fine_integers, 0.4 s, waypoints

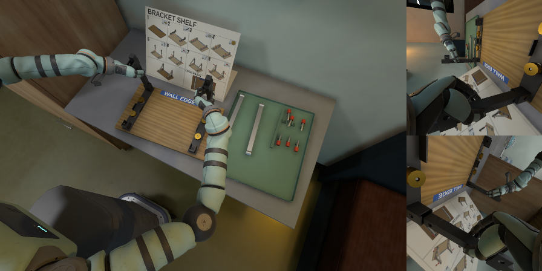R 730 -214 160, 94 11 -32, -10 99 6, 15, tips 10 23 104, 17 49 105, 3 51 105. L 698 92 156, 68 5 -73, -10 100 -2, 15, tips 12 -23 104, 17 -50 105, 4 -50 105. Base. Camera 329 -438 833, 31 22 -92, 45 -89 -5
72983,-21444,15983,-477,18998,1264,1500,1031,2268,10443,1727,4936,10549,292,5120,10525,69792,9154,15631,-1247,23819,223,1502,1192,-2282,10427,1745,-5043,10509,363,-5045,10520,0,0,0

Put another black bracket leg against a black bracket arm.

73085,-21510,15228,-510,19060,1219,26,1481,3659,10050,1695,3732,10058,318,4807,10402,69839,9159,15226,-1247,23831,233,15,1204,-3579,10113,1755,-4385,10225,323,-4511,10324,2,-10,1
